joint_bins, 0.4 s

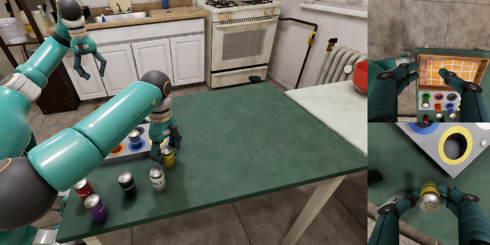R joints 138 54 -86 75 106 -93 6, 621 -121 48, -1 0 -100, 71 71 0, 30, tips 0 -24 145, 12 24 146, -12 24 147. L joints 145 98 -65 120 -54 113 64, 383 282 179, 0 0 -100, 100 1 0, 40, tips 0 29 145, 12 -28 147, -12 -28 146. Torso joints 223. Base. Camera 621 -524 480, 12 78 -61, 98 -20 -6

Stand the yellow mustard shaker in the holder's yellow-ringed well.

129 128 129 127 128 126 128 31 128 129 128 128 127 128 128 127 129 128 128 128 128 128 128 128 81 128 128 128 128 128 128 128 128 128 128 128 128 128
